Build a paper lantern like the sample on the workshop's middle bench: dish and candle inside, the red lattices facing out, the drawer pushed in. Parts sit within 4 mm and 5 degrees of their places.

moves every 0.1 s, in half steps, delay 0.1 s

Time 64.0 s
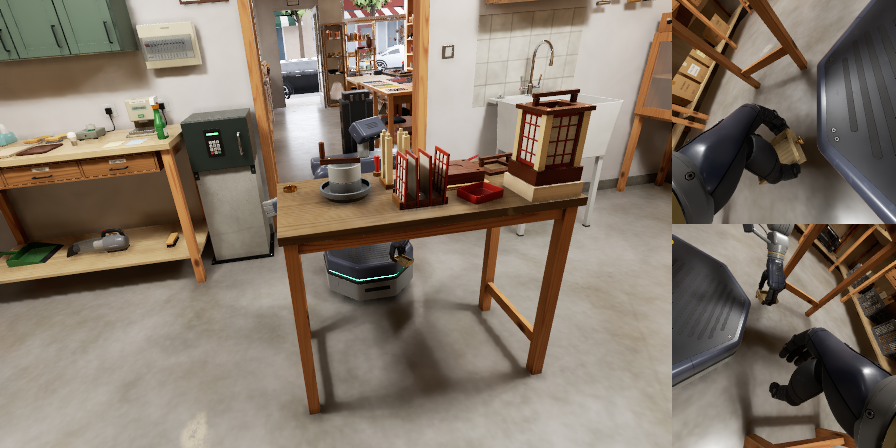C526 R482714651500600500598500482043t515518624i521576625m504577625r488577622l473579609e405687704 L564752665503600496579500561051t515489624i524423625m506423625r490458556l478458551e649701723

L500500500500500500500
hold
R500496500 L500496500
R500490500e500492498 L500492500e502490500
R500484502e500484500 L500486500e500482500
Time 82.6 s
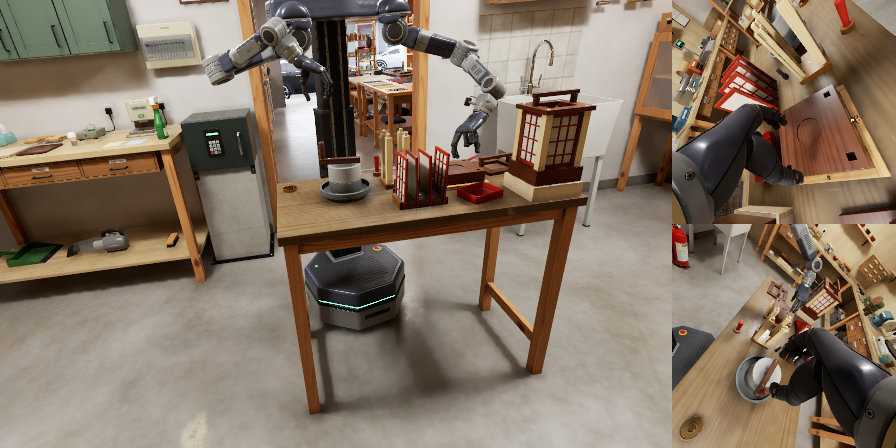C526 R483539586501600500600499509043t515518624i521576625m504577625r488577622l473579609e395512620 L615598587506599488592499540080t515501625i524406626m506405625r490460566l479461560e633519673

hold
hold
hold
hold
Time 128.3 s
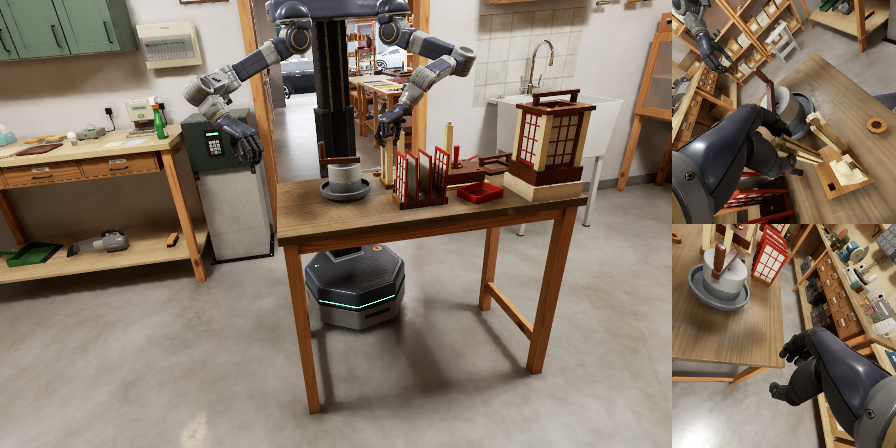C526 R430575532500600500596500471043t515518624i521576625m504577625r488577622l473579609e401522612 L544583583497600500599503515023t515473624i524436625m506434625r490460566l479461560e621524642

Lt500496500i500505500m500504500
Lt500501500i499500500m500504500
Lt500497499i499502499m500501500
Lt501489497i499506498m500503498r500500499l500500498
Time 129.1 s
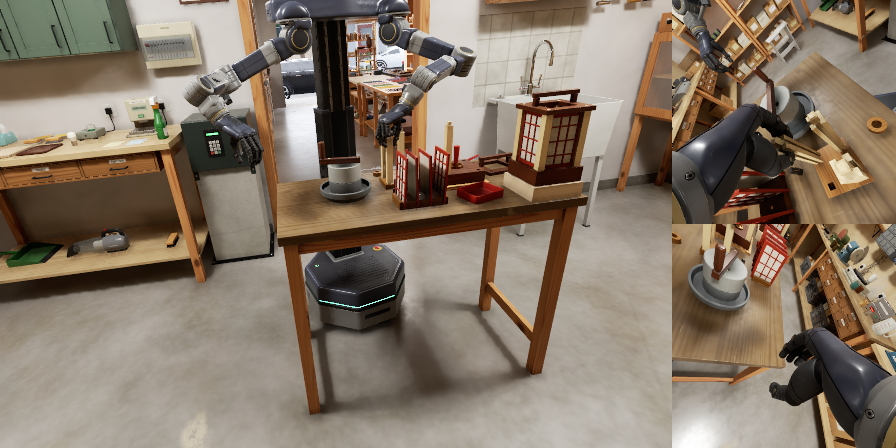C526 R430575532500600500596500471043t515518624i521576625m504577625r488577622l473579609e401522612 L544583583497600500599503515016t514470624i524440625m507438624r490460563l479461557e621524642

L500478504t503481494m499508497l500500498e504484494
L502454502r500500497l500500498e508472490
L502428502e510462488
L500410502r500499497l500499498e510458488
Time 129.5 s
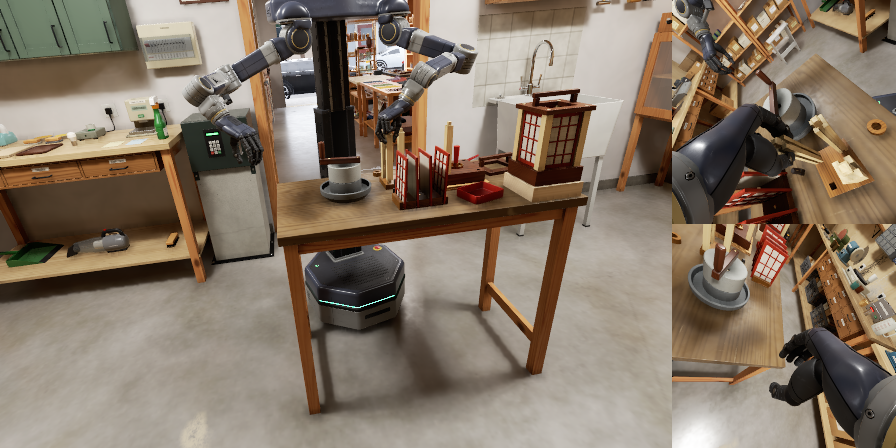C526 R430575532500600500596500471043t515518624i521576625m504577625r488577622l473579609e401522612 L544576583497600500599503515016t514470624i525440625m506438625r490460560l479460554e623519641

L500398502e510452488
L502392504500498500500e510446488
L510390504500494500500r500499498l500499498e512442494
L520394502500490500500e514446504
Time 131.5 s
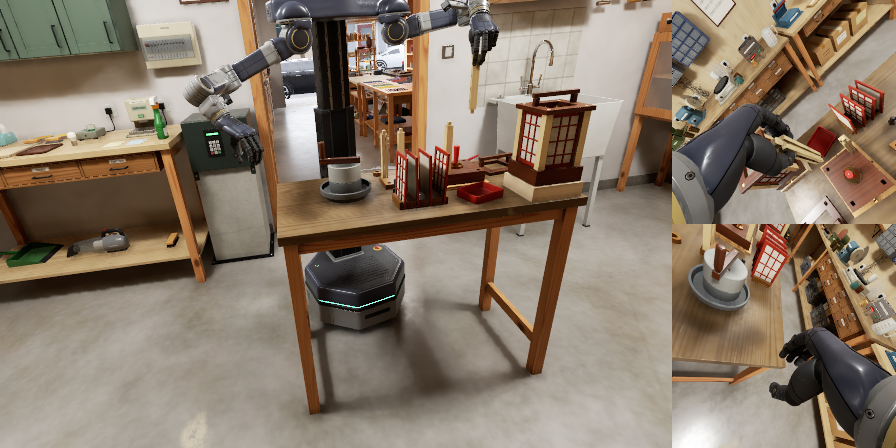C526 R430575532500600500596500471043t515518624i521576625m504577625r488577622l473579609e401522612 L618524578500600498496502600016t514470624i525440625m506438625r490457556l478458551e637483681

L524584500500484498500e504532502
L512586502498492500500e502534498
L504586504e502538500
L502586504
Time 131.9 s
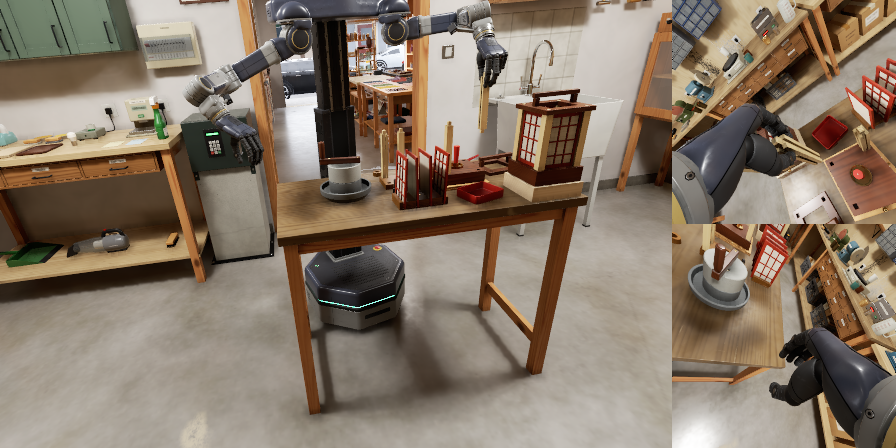C526 R430575532500600500596500471043t515518624i521576625m504577625r488577622l473579609e401522612 L623543577500600498486502599016t516470624i523439626m506439624r490457556l478458551e638491681

L500586502
L500584502
L500572502e498534494
L498556502e498524494
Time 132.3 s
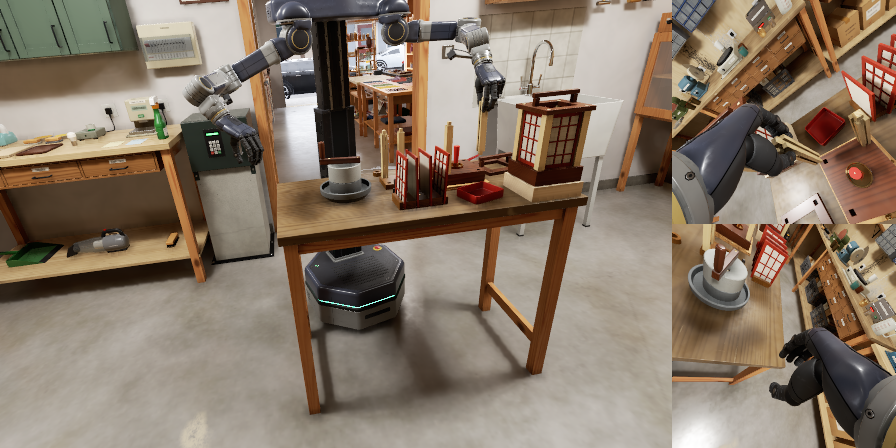C526 R430575532500600500596500471043t515518624i521576625m504577625r488577622l473579609e401522612 L623562577500600498486502599016t516470624i523439626m506439624r490457556l478458551e637501680

L498530504e498516496
Le498510496
hold
L500498502t501481494i499511496
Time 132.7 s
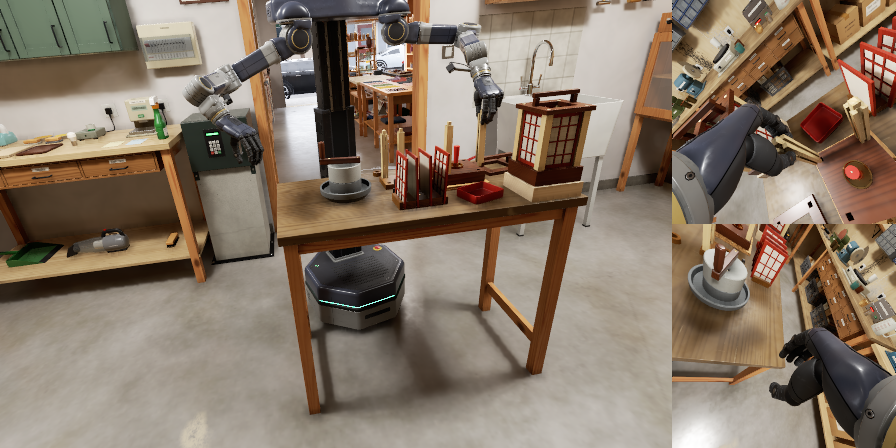C526 R430575532500600500596500471043t515518624i521576625m504577625r488577622l473579609e401522612 L623568577500600498486502599016t516470624i523439626m506439624r490457556l478458551e637503680

hold
L502502502
L502508502500500502500
L502510502500498504500
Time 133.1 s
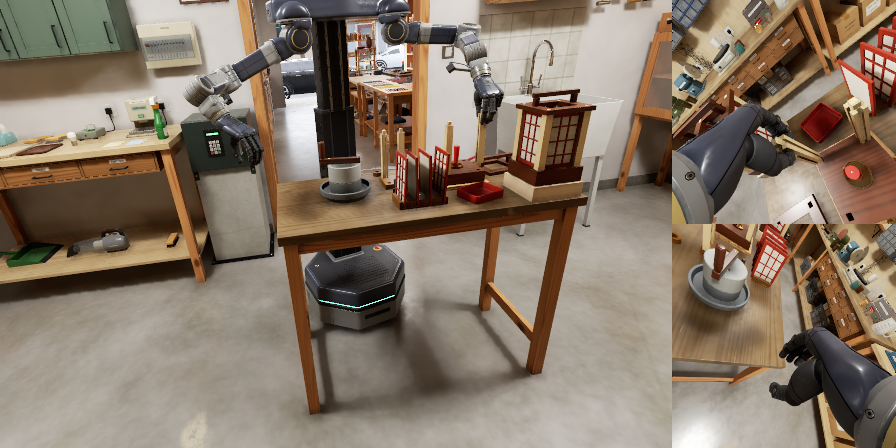C526 R430575532500600500596500471043t515518624i521576625m504577625r488577622l473579609e401522612 L623568577500600498486502599016t515470624i524440625m506438625r490457556l478458551e637504680

L502510502
L502510502
L500510502
L500510502
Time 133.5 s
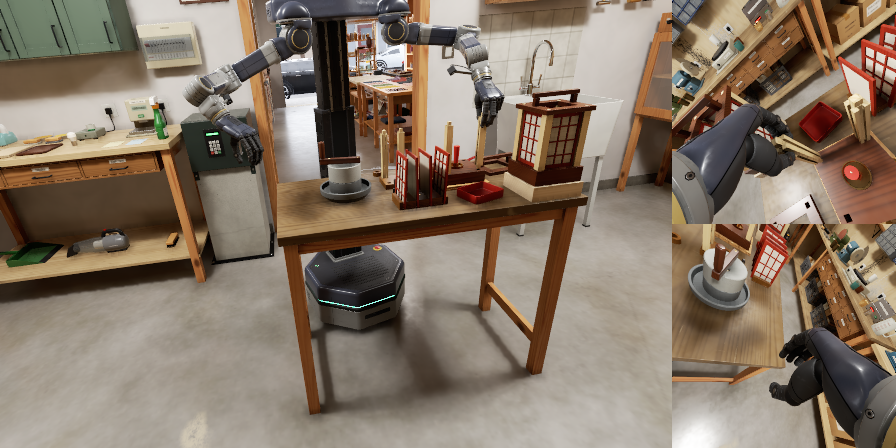C526 R430575532500600500596500471043t515518624i521576625m504577625r488577622l473579609e401522612 L624571577499600498485502599016t515470624i524440625m506438625r490457556l478458551e637506680

L500510502
L500512502
L500510502
L500510504
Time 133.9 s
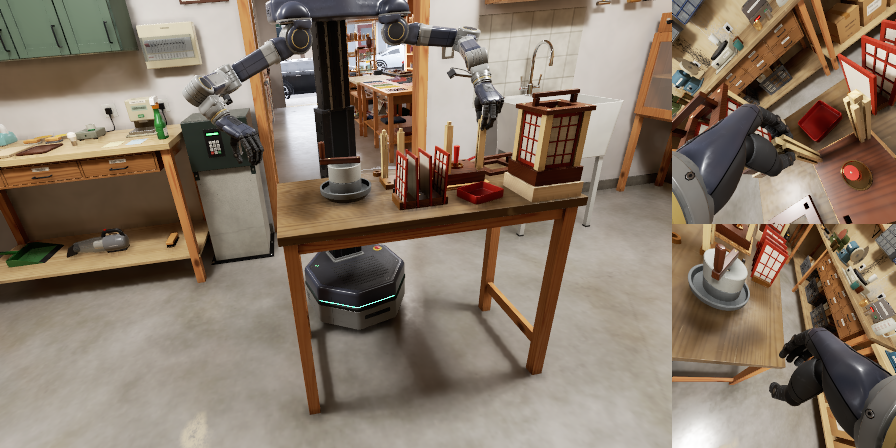C526 R430575532500600500596500471043t515518624i521576625m504577625r488577622l473579609e401522612 L624573577499600498485502599016t515470624i524440625m506438625r490457556l478458551e637507680

hold
L500502504
L500500502
hold
hold
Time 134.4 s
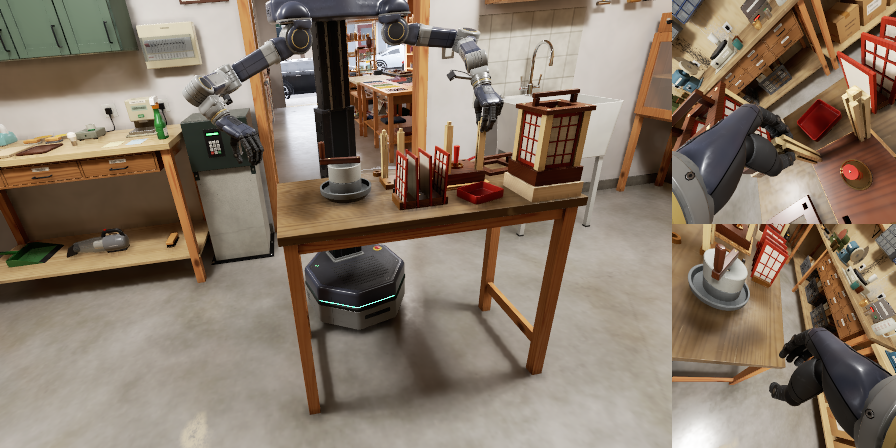C526 R430575532500600500596500471043t515518624i521576625m504577625r488577622l473579609e401522612 L624574577499600498485502599016t515470624i524440625m506438625r490457556l478458551e636508680

Rt500497501i500503501m500501501
Rt500489502i501512502m500507501r500492498l500496500
Rt500480501i502520501m501517501r501470480l503479494
Rt500475498i502521499m502525500r502465460l506464477
Rt500481497i502518497m502522499r503475454l506466457
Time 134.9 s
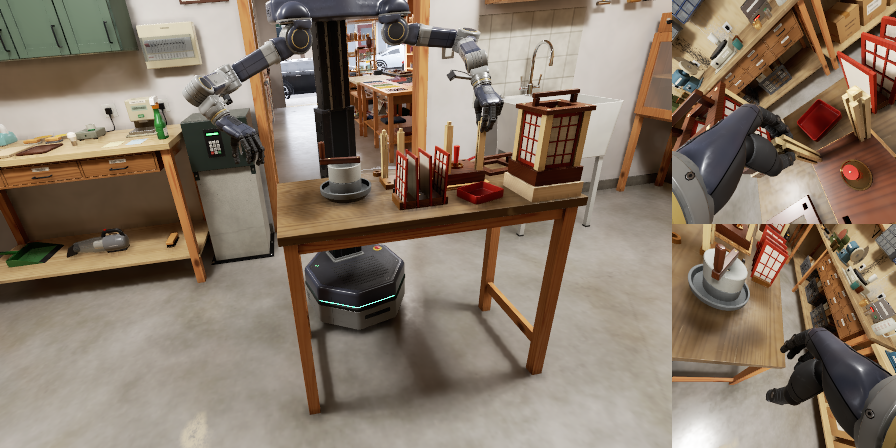C526 R430575532500600500596500471080t515499625i523596627m505593627r489547601l476556602e401522612 L624574577499600498485502599016t515470624i524440625m506438625r490457556l478458551e636508680

Rr502492468l503483459
Rl501496477
Rt500498500r500500496
Rr500501496l500501497
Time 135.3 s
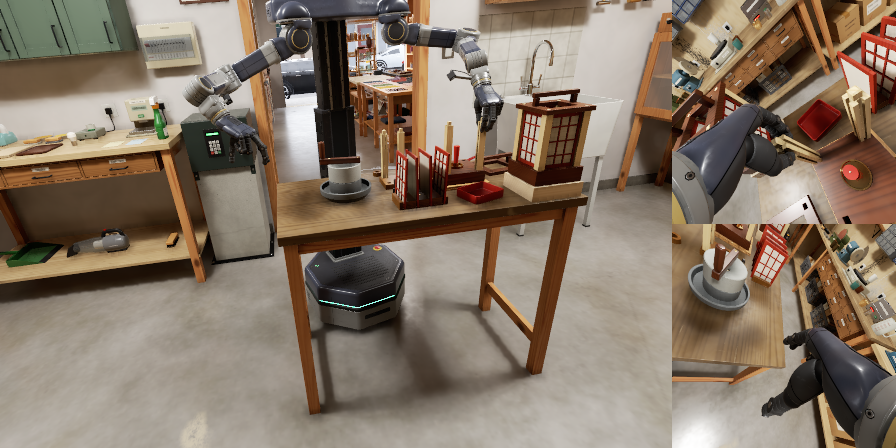C526 R430575532500600500596500471096t515488623i524606624m506606625r491539570l479538563e401522612 L624574577499600498485502599016t515470624i524440625m506438625r490457556l478458551e636508680

Rr500500498l500500498
R500496502t500503501i500498501m500498500r500501497l500501498 Lt502484495i498509497m500507497
R508480506500502500500t500511502i500489501m500489500 Lt501493498i499504499m500503499
R520462514500504500500t500513501i500489501m500488500 L500498502t500501500i500499500m500499500
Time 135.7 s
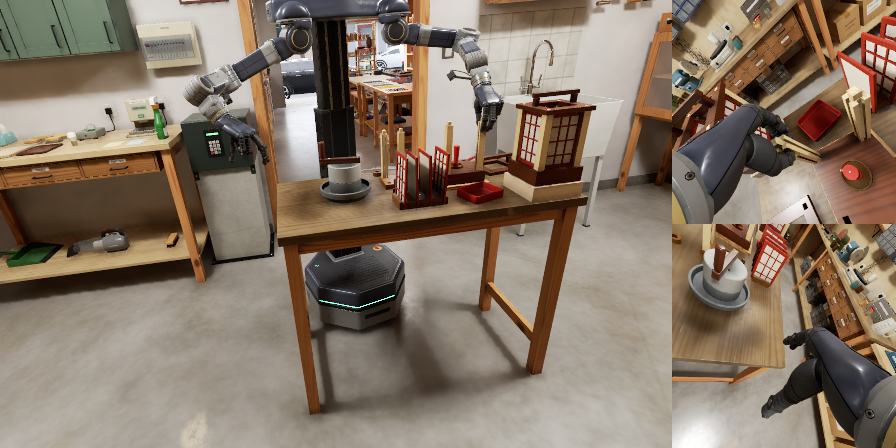C526 R430573532500600500596500471096t515491624i524602625m506602625r490540566l479539560e401522612 L624574577499600498485502599017t515471624i524440625m506438625r490457556l478458551e636508680

R548456529500512500500t500512500i500488500m500488500 Lt500502500i500498500m500498500
R579458545500520500500t500510500i500489500m500488500e487502546 L500494504t500502500i500497500m500497500
R597470555500526500500t500512500i500489500m500488500e489506550 L500478504t500503500i500496500m500496500
R605482559500528498500t500513500i500489500m500488500e493510548 L502460504t500506500i500492500m500494500r500501504l500501503
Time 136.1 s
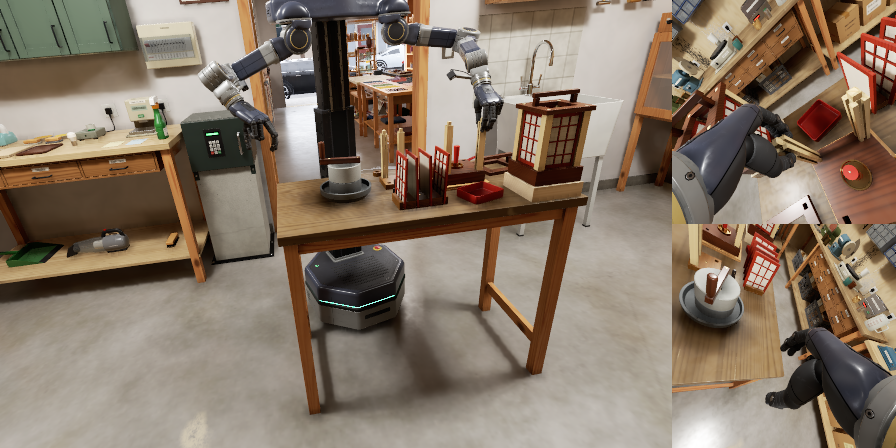C526 R445565540500600500591500458064t515507625i524586626m506586625r490541566l479539560e398522621 L624572577499600498485502599023t515473624i524436626m506435625r490457556l478458551e637507680

R607490561500528498500t500502500i500499500m500497500e500512534 L516448514t500504500m500495500
R607494561500526498500t501512499i500495500m500494499r500500499l500500498e502512522 L534442526500504500500r500502507l501502506
R607496559500526498500t500503500i500495500m500496500r500499500l500500499e504512506 L559458549502508500500m500498501
R609496559500528498500t500503500i500495500 L585482569502510500500r500499503l500500503
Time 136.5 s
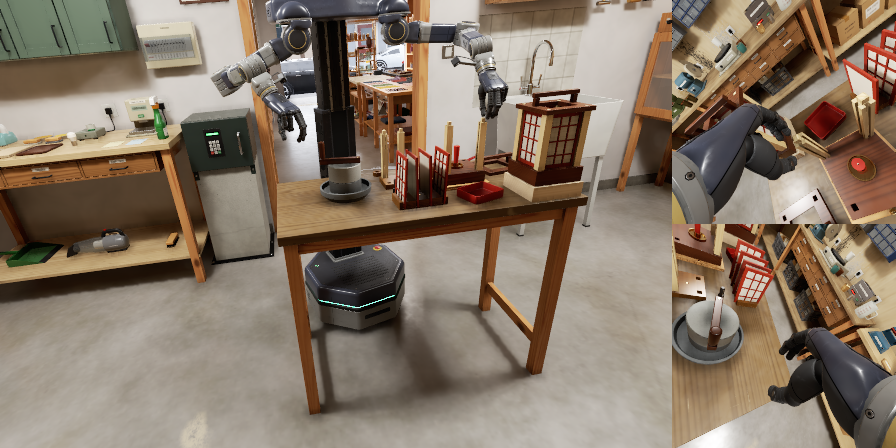C526 R469564553500600500580500440045t516518624i524579626m506578625r490540565l479539559e398524627 L631562583499600498488501599033t514477624i524429626m506430625r490459562l478461556e637500687

R609496561500528498500t500507499i500495499m500495499 L599500579500510500500r500500502l500500502
R609496561500528498500t499500500i500499500m500499500l500500501 L599510579500510500500r500500502e483524556
R607496559500528500500t500499500 L597518575502510498500e483524544
R603496557500528500500 L593522573502512498500l501500501e486528530
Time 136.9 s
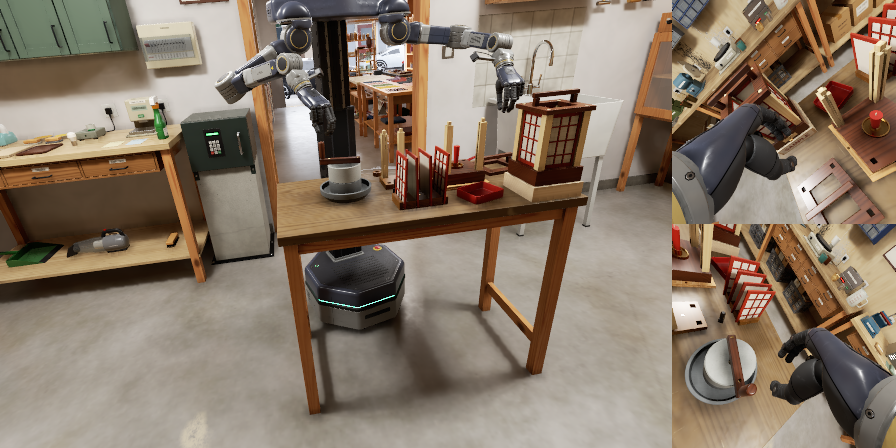C526 R493563567501600500566499425042t515519624i524576626m506575625r490540566l479539560e405532616 L653563600499600499495501600033t514478624i524429626m506429626r490459565l478461558e633505701

R599496553498528498500m500501500 L583528567502510498500r500501501
R593496549498526498500e621576420 L573532559502508498500
R587498547500524500500e637568432 L555534547502508498500
R581498547500522500500 L532534530
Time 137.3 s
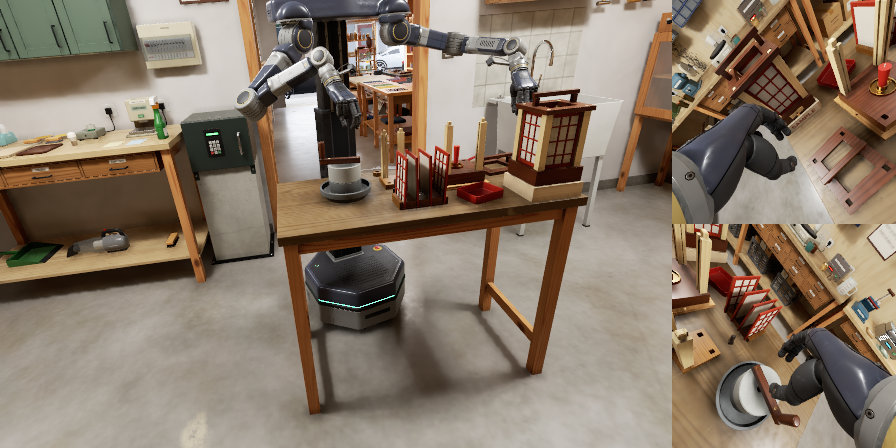C526 R514562578501600499551498414044t515517624i524576626m506576625r490540566l479539560e430547598 L669571613499600500502500600033t514478624i524429626m506429626r490460566l479461559e631512703

R577498545498522500500 L514532516
R566498539500518500500 L504520508
R554500533500514500500e594504471 L500506502
R548500531500512500500e578486465
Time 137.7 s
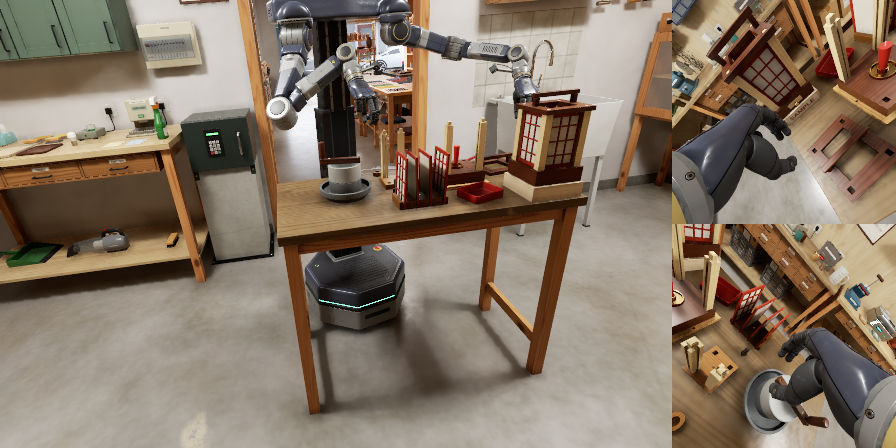C526 R530562586501600499538498407044t515517624i524576626m506576625r490540566l479539560e455552590 L672576615500600500502500600033t514478624i524429626m506429626r490460566l479461559e630514703

R548498529500510500500e575456441
R552500533500512500500e587406407
R562504535500516500500e609376407
R568504537500518498500e619386444
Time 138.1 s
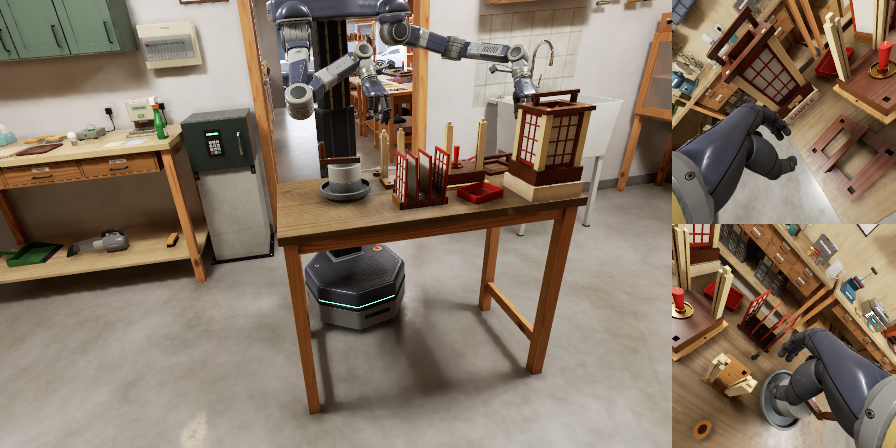C526 R542563593500600498528498404044t515517624i524576626m506576625r490540566l479539560e476534574 L672576615500600500502500600033t514478624i524429626m506429626r490460566l479461559e630514703

R571514543500520498500e616432489
R571530545500520498500e608462519
R552540535500514498500e574474519
R522542516e532480506
